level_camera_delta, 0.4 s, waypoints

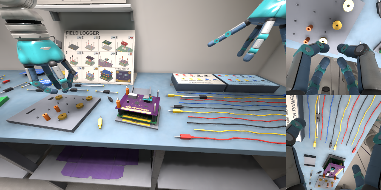R 303 61 304, -13 99 -1, -58 -9 -81, 116, tips 0 -65 123, 95 0 110, 0 65 123, -96 0 108. L -249 145 253, 0 100 0, 53 0 85, 23, tips 0 18 123, 19 0 123, 0 -18 123, -18 0 123. Base. Head 0 34. Camera 267, 0 57 82, 100 0 0

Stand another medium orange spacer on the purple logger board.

R499500500500500500499t500500500i502500498m500500500r501500501 L436525506500513501499t500500500i500500500m500500500r500500500 B500500500
